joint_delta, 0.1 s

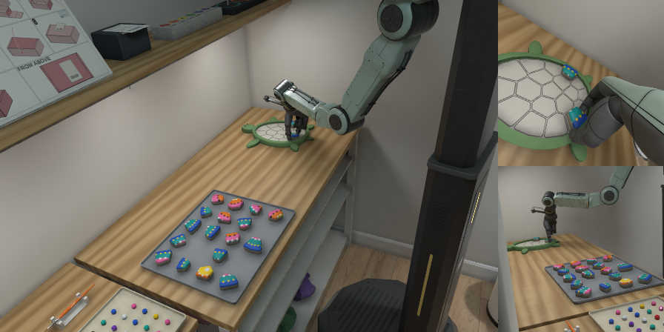R joints 17 23 74 -27 -89 74, 612 -242 43, 2 16 -99, -3 -99 -16, 27, tips 19 23 149, 20 84 150, 8 54 76, -13 51 67. Torso joints 751. Base. Camera -294 1056 893, 57 -62 -53, -77 -63 -9

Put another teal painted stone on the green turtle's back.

R500500501500500500485t501513498i501488498m500500500r500500500 B500500500
